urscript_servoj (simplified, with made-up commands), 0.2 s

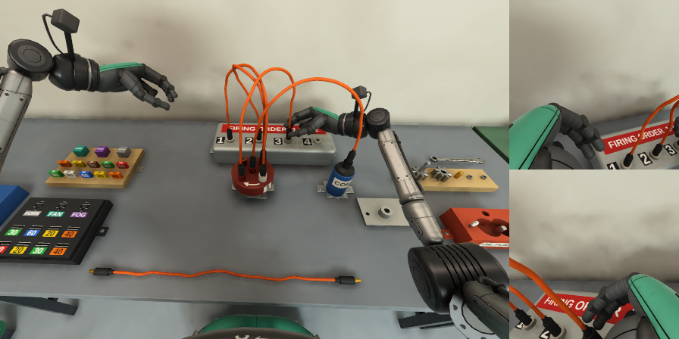R joints 37 17 -11 73 78 -64 10, 605 -89 115, -15 87 -47, 99 17 0, 19, tips 15 30 125, 24 64 126, 6 64 126, -10 41 66, -21 39 61. L joints 37 45 -9 97 82 -71 27, 553 224 238, -4 -72 -70, -100 8 -3, 23, tips 15 -28 124, 24 -66 125, 6 -66 125, -10 -40 66, -21 -39 59. Torso joints 305. Base. Camera 110 2 498, 66 2 -75, 3 -100 0
right: servoj([0.6417, 0.2970, -0.1917, 1.2665, 1.3585, -1.1101, 0.1783])
right: rq_move(204)
right: set_thumb([0.015, 0.030, 0.125])
right: set_index([0.024, 0.064, 0.126])
right: set_middle([0.006, 0.064, 0.126])
right: set_ring([-0.010, 0.041, 0.066])
right: set_little([-0.021, 0.039, 0.061])
left: servoj([0.6435, 0.7906, -0.1588, 1.6905, 1.4277, -1.2407, 0.4777])
left: rq_move(194)
left: set_thumb([0.015, -0.028, 0.124])
left: set_index([0.024, -0.066, 0.125])
left: set_middle([0.006, -0.066, 0.125])
left: set_ring([-0.010, -0.040, 0.066])
left: set_little([-0.021, -0.039, 0.059])
set_torso([0.305])
set_base([0.000, 0.000, 0.0000])

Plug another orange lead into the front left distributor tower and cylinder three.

right: servoj([0.6991, 0.3642, -0.3225, 1.3926, 1.1318, -1.1364, 0.3230])
right: rq_move(205)
right: set_thumb([0.015, 0.029, 0.124])
right: set_middle([0.006, 0.064, 0.125])
left: servoj([0.6438, 0.7902, -0.1592, 1.6893, 1.4275, -1.2405, 0.4769])
left: rq_move(195)
left: set_little([-0.021, -0.039, 0.060])
set_base([0.000, 0.000, 0.0001])
